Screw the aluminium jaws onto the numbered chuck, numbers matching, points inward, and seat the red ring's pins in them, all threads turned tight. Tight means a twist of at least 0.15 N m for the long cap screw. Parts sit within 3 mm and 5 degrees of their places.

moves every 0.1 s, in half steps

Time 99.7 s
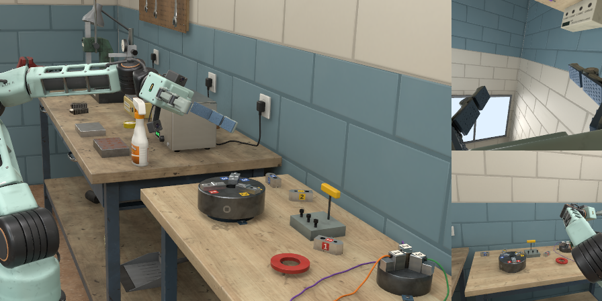C515 R495572563568518429561541568138e361573607

hold
R500494500
R500480500e500482500
R500464500e500464500
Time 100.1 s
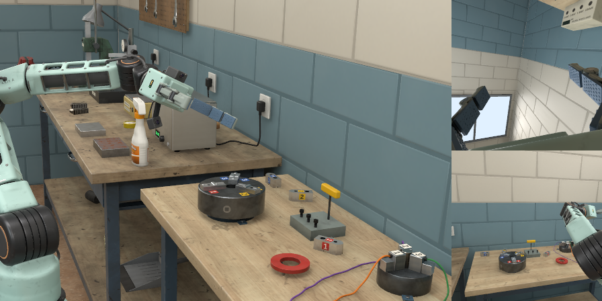C515 R495568563568518429561541568138e361572607

R500454500e501454499
R500452500e500454497
R500454500e501456499
R500462500e500460503
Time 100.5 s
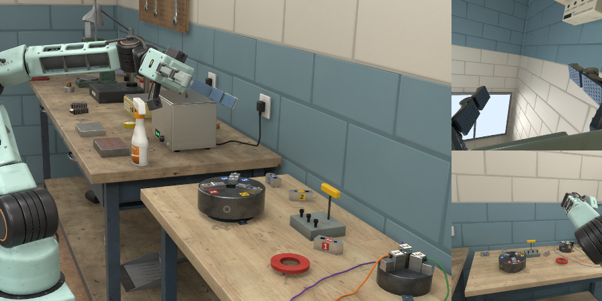C515 R495558563568518429561541568138e361562607

R500478500e498470504
hold
hold
hold
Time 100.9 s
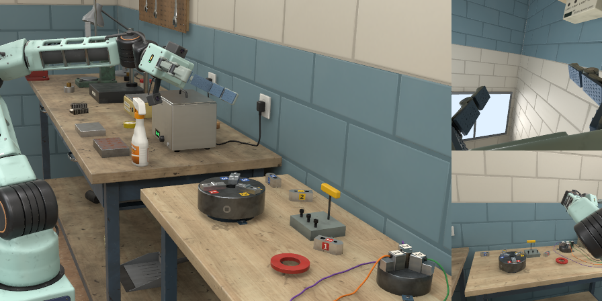C515 R495556563568518429561541568138e361558607

hold
hold
B502501499
B510505496
B522511492
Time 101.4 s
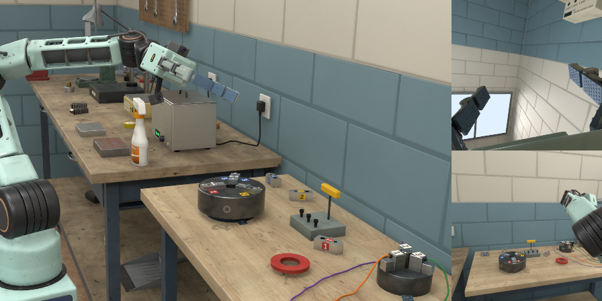C515 R497556564567518428562541568138e362558609

B534516488
B544520485
B550523482
B554525481
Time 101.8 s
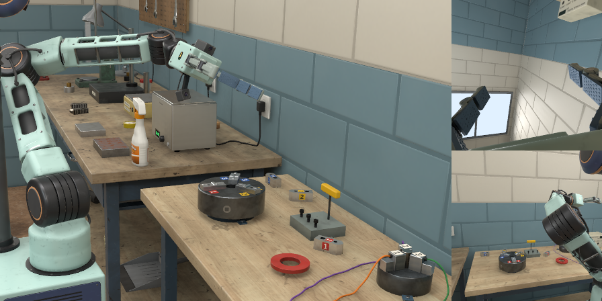C515 R511556577564518425565541564138e377558626

B554526481
B552525481
B548523482
B540519485
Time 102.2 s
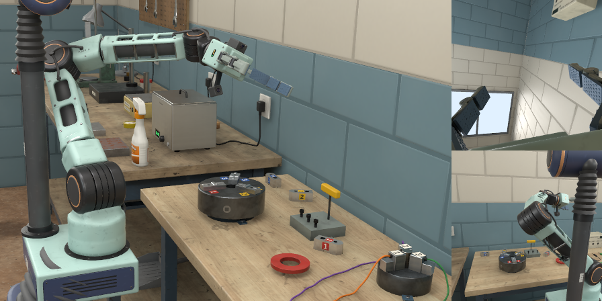C515 R527557591559518421568541561138e396558648

B530514489
B518508494
hold
hold
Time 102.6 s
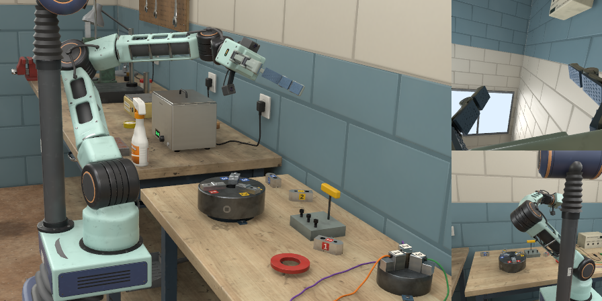C515 R531556594558518420569541559138e404558656

hold
hold
hold
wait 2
R503500503
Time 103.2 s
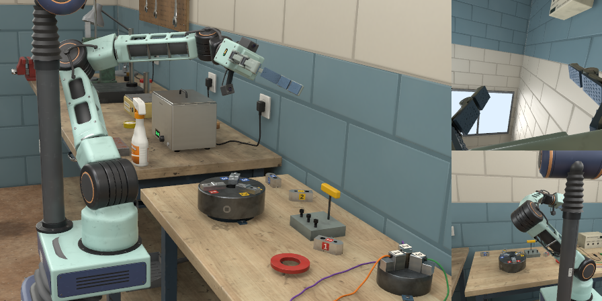C515 R531556594558518420569541560138e404558656

R508498512502500496500
R514498525503498492500
R522498539503496489500e508502506
R529500550505496485500e512502508
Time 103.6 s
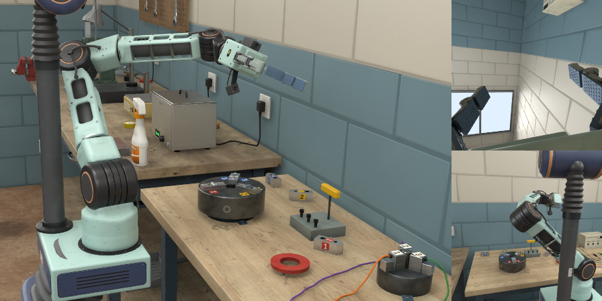C515 R535556601560516422571534562138e405559657

R537502561507494480500e518506514
R542506576510492478500e520508517
R547512587514490477500e523508517
R552522599515490475500e526510520
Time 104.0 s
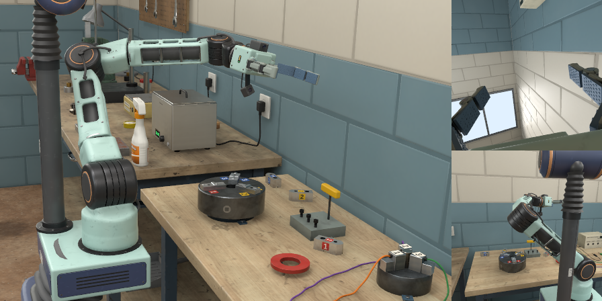C515 R545558619567511426572516568138e410560661

R553532609520488474500e529510520
R555542617525484474500e530510518
R555554626528482474500e533512519
R553566633534484475500e536512519
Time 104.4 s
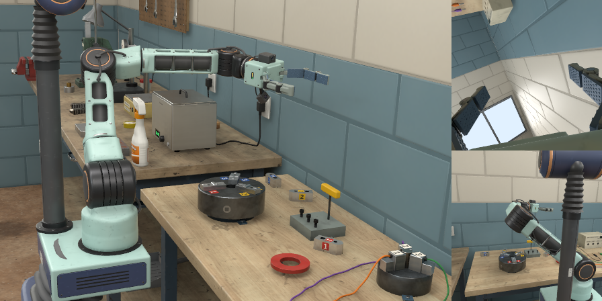C515 R556569645576511436565488575138e417563666

R550578638541482476500e539512519
R543590639545482478500e540512518
R536602643550484481500e543512515
R527612646556486484500e545514513
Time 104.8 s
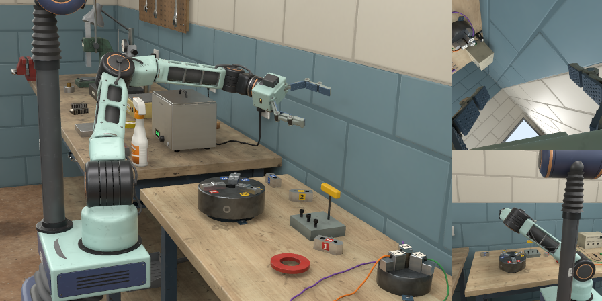C515 R565590677584518449553451570138e427567671

R516614640560488489500e543512512
R505614636566490492500e543510509
R496614633570494496500e545510505
R485610630574498501500e547510504
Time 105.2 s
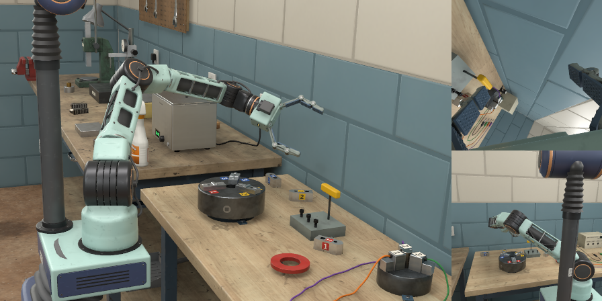C515 R565615707587535466547420539138e438571674

R477600623575504505500e547508501
R469590617575508508500e547508501
R463578612576514509500e544508498
R461564603574518513500e543508496
